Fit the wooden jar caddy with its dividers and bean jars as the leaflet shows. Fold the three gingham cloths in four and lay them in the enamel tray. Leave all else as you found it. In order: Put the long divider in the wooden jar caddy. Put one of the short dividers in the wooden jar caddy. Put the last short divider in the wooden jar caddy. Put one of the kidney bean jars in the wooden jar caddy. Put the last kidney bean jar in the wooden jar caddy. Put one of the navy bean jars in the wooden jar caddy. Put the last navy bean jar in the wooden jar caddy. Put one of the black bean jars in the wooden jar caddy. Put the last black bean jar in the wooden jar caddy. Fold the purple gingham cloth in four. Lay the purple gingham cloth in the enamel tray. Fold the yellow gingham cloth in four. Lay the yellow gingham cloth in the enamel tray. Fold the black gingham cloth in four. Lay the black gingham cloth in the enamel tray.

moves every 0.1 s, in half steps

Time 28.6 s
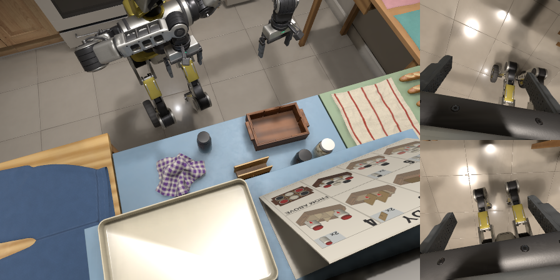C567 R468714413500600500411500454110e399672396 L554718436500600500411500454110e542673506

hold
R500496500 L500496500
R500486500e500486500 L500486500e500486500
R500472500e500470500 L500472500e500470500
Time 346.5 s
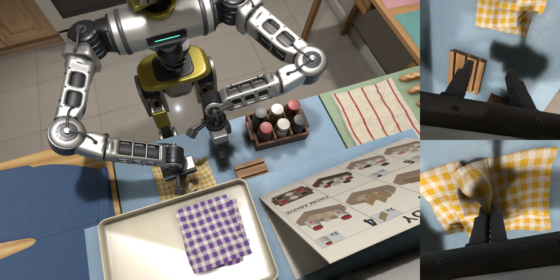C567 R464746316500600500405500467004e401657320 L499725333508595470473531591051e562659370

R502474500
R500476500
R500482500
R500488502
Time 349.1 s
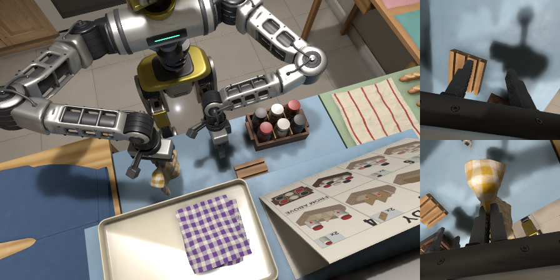C567 R454694311504600491401505515004e382630327 L499725333508595470473531591051e562659370

R478442489497530497500e477470520
R480442487497530497500e479470520
R482442488495530497500e482474518
R485442486493530492500e482478518
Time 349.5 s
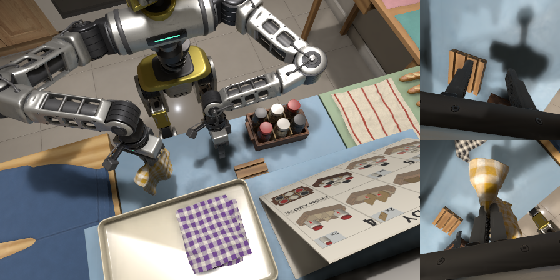C567 R449680309504599486408509538004e377624331 L499725333508595470473531591051e562659370

R487442485494528490500
R491442484492528490500
R494440480490528490500
R494440480490528488500
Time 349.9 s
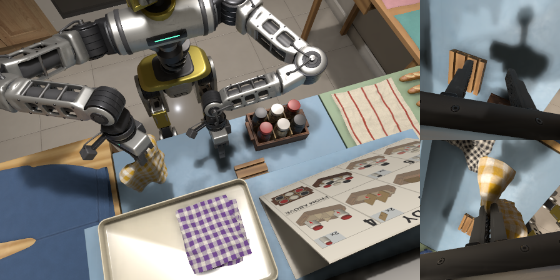C567 R447667305509597479419519556004e373620335 L499725333508595470473531591051e562659370

R494440480492528488500
R494440480492526488500
R494442480490526488500e494478517
R494440480490528488500
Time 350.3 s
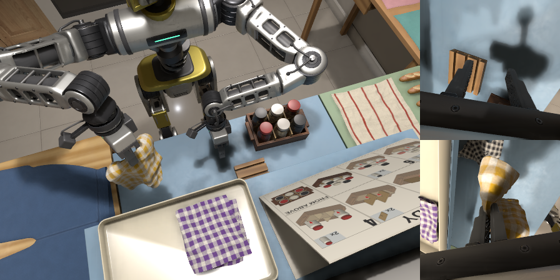C567 R446654300513595470435531569004e372616338 L499725333508595470473531591051e562659370

R494440480490528488500
R494440480490526488500
R492440480490526488500
R492440480490526488500
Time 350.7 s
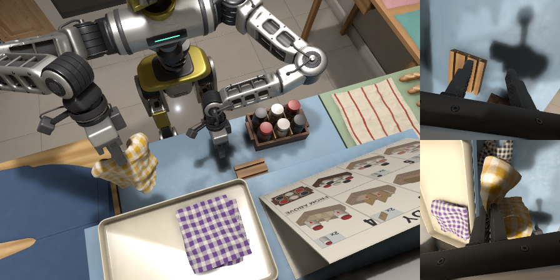C567 R444640296515591461454541578004e372612341 L499725333508595470473531591051e562659370

R494440480492526488500
R494444482492526490500e509476514
R495450485492522490500e507478514
R494462489493516492500e504486509
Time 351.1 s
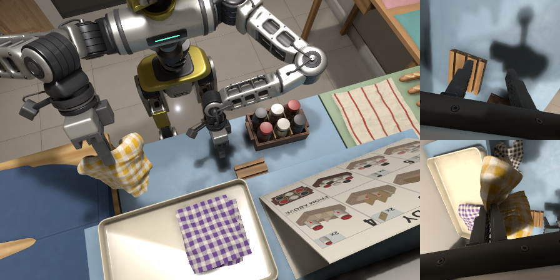C567 R443628292514587453472549583004e373608343 L499725333508595470473531591051e562659370

R496476491497512495500
R499488494498506498500
hold
hold
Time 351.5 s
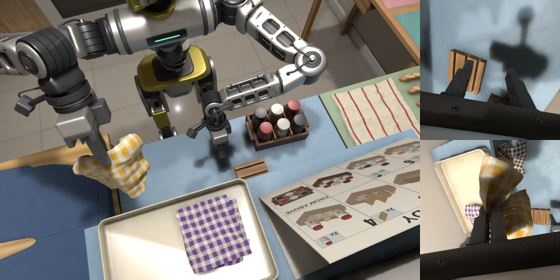C567 R443626291514587452476550583004e374607344 L499725333508595470473531591051e562659370

hold
hold
hold
hold
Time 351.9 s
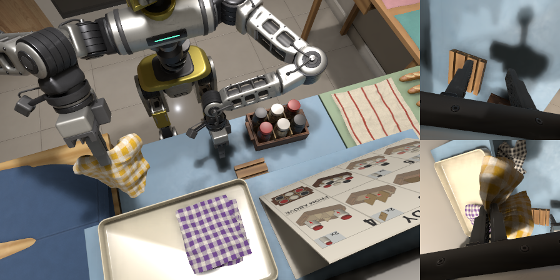C567 R443626291514587452476550583004e374607344 L499725333508595470473531591051e562659370

hold
hold
hold
hold
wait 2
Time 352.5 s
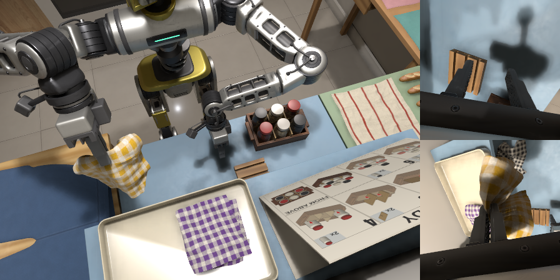C567 R443626291514587452476550583004e374607344 L499725333508595470473531591051e562659370

R501498494498502500500
R503494484496502499500
R506490475497500497500
R509486467495500497500
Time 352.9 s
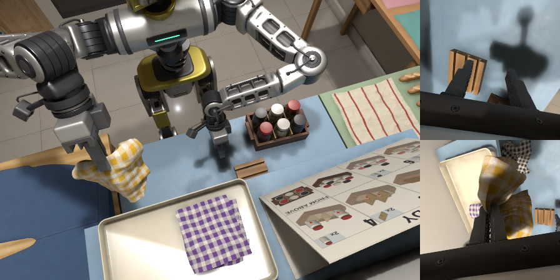C567 R444624287514585450477552582004e375607343 L499725333508595470473531591051e562659370

R511484459492500498500
R514484456492500498500
R512488454493500496500
R512490454493500496500
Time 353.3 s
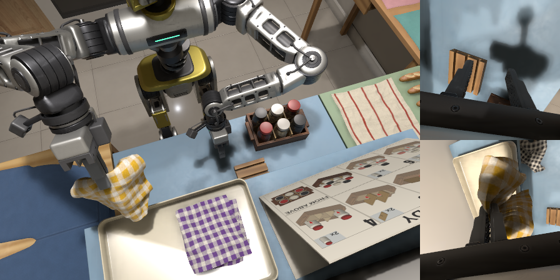C567 R446621277516582445478557579004e380607341 L499725333508595470473531591051e562659370

R512494454490500498500
R514496454490500498500
R515498452490500498500
R515500452491502496500
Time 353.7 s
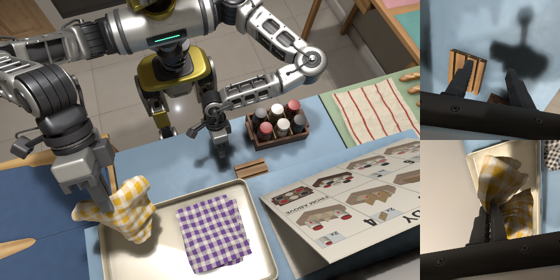C567 R449621267517578440479562575004e386608338 L499725333508595470473531591051e562659370

R512500454489502495500
R512502454490500498500
R512502454490500498500
R514504454490500498500e525504491
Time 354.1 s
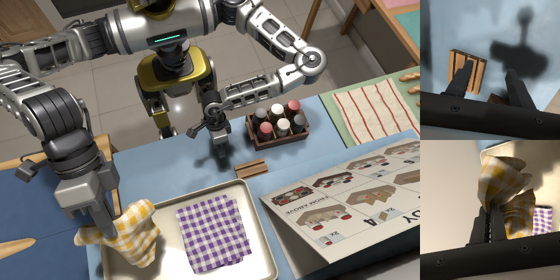C567 R452621256518573435480568571004e391610335 L499725333508595470473531591051e562659370

R514506454490500498500
R514510454491500496500
R514512454491500496500
R512514456492500498500
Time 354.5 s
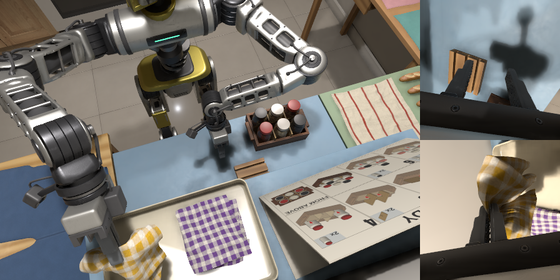C567 R455624246520569430482573566004e396612332 L499725333508595470473531591051e562659370

R511516457492500498500
R513518458492500498500
R513518458492500498500
R511518459492500498500
